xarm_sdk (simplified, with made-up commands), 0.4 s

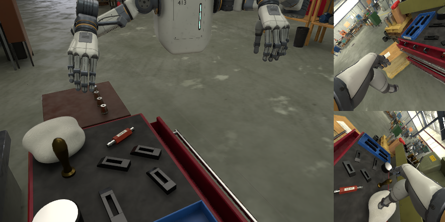R 460 -392 334, 17 -16 -97, 99 3 16, 96, tips 15 -12 123, 21 106 124, 4 106 125, -13 107 122, -28 104 102. L 471 129 380, 7 -6 -100, -99 14 -8, 68, tips 15 -5 124, 21 -88 126, 4 -89 125, -12 -89 122, -28 -94 108. Camera 1109 -291 626, -83 15 -54, 19 98 -2
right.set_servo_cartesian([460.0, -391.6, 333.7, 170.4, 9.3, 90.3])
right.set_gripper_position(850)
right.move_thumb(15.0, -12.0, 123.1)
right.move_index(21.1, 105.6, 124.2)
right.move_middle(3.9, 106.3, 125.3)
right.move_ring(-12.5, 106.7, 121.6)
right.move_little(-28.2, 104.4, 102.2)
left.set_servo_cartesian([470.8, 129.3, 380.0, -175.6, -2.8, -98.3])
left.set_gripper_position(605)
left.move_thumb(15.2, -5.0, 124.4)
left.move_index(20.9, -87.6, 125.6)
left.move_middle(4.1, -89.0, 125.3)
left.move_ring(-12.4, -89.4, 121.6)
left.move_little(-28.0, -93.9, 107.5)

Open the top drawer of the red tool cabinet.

right.set_servo_cartesian([460.1, -391.7, 333.7, 170.4, 9.4, 90.3])
left.set_servo_cartesian([460.1, 85.8, 315.2, -167.3, -5.8, -113.2])
left.set_gripper_position(315)
left.move_thumb(15.2, -22.2, 124.4)
left.move_index(20.9, -70.5, 125.6)
left.move_middle(4.1, -70.5, 125.4)
left.move_ring(-12.4, -70.8, 121.6)
left.move_little(-27.5, -77.4, 108.8)
